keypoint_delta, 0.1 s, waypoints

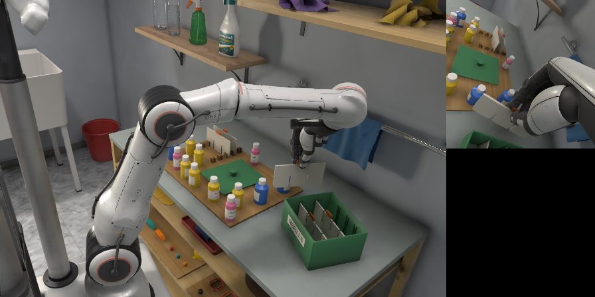R 254 565 935, 0 100 9, -14 -9 99, 0, tips 21 57 176, 34 76 178, 8 77 178, -15 61 79, -31 59 73. Base. Camera 787, 2 50 87, 100 -4 0

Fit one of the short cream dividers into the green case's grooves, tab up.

R553510439496500494492500494t502518493i498491497m499491496r500501500l501500501 B500499500
